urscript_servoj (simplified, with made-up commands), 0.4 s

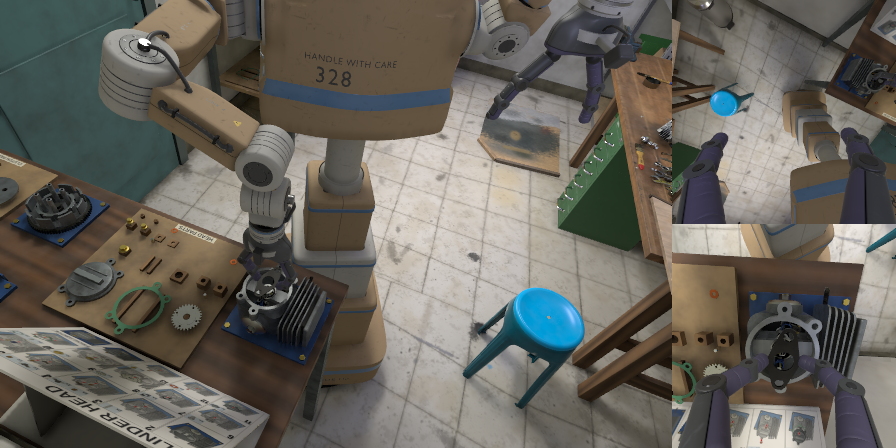R joints 95 20 -113 96 -68 2 101, 386 -188 110, 0 0 -100, 44 90 0, 33, tips 0 -25 145, 0 24 146. L joints 164 11 -140 93 -64 69 -115, 345 222 485, 0 0 -100, 0 -100 0, 126, tips 0 75 146, 0 -74 147. Torso joints 635. Base. Camera 841 -165 790, -66 14 -74, 9 99 10
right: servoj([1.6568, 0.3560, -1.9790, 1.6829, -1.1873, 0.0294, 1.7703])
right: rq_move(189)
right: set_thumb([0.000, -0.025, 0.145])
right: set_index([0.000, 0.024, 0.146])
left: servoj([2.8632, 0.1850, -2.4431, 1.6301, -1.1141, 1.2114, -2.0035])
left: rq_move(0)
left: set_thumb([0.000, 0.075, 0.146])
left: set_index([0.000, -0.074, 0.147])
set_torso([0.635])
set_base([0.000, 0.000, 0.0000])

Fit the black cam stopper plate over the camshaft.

right: servoj([1.6416, 0.3592, -1.9842, 1.6773, -1.1738, 0.0139, 1.7618])
right: rq_move(219)
right: set_thumb([0.000, -0.015, 0.142])
right: set_index([0.000, 0.009, 0.142])
set_base([0.000, 0.000, 0.0002])
